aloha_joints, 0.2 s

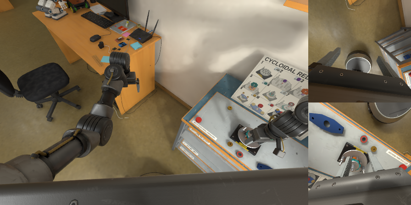R joints 69 79 -106 118 -58 -20 -53, 304 -482 116, 0 0 -100, 6 100 0, 52. L joints 38 -9 -12 68 3 -107 12, 621 121 149, 0 0 -100, 0 -100 0, 110. Torso joints 825. Base. Camera 120 -4 768, 55 -3 -83, -5 -100 0
[0.671, -0.152, -0.213, 1.180, 0.053, -1.865, 0.209, 1.00, 1.200, 1.371, -1.858, 2.056, -1.005, -0.355, -0.921, 0.47, 0.825, 0.000, 0.000, 0.000]

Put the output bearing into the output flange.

[0.670, -0.152, -0.213, 1.177, 0.053, -1.862, 0.210, 1.00, 1.104, 1.316, -1.936, 2.064, -0.857, -0.463, -0.881, 0.47, 0.826, 0.000, 0.000, 0.000]
